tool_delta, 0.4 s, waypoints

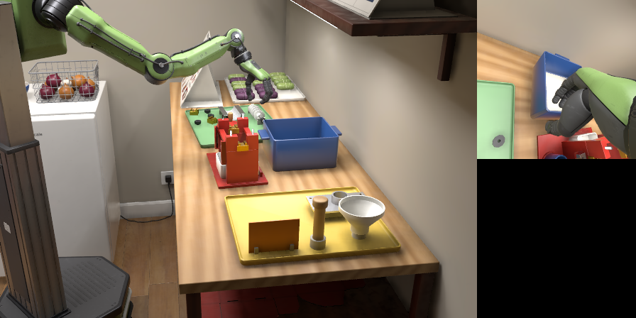R 63 575 1830, -9 100 -5, 94 7 -35, 35, tips 15 22 124, 21 72 125, 4 72 125, -13 72 121. Base. Camera 763, 0 40 91, 100 1 0

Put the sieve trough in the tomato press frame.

R584455498492512473501t500500500i500499500m500500500
